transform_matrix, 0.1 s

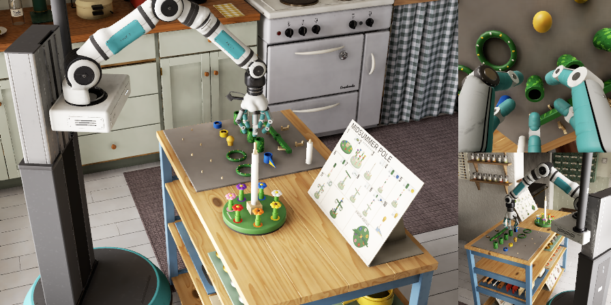R 628 216 901, 0 0 -100, 91 41 0, 59, tips 0 -38 147, 36 -12 147, 22 31 147, -22 30 147, -36 -11 147. Base. Camera 740 -1981 2073, -8 86 -50, 100 9 -1
matrix: -0.411 0.912 -0.004 0.628 0.912 0.411 0.000 0.216 0.002 -0.004 -1.000 0.901; gripper: 0.059; thumb: 0.000 -0.038 0.147; index: 0.036 -0.012 0.147; middle: 0.022 0.031 0.147; ring: -0.022 0.030 0.147; little: -0.036 -0.011 0.147
base: 0.000 0.000 0.000

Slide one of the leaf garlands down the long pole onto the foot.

matrix: -0.411 0.912 -0.006 0.634 0.912 0.411 -0.001 0.215 0.002 -0.005 -1.000 0.894; gripper: 0.057; thumb: 0.000 -0.036 0.147; index: 0.033 -0.010 0.147; middle: 0.020 0.029 0.147; ring: -0.021 0.028 0.147; little: -0.034 -0.010 0.147
